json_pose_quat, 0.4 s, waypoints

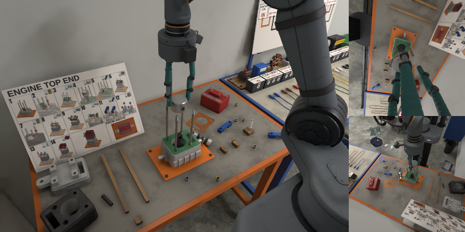R 530 82 278, 0 0 -100, 51 86 0, 61. Base. Camera 35 383 684, 65 -39 -65, -50 -86 2
{"arm": {"position": [0.530, 0.082, 0.278], "rotation": [0.002, -0.263, -0.965, 0.001], "gripper": 0.061}, "base": [0.000, 0.000, 0.000]}

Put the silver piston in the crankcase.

{"arm": {"position": [0.535, 0.074, 0.190], "rotation": [0.000, -0.254, -0.967, 0.002], "gripper": 0.052}}
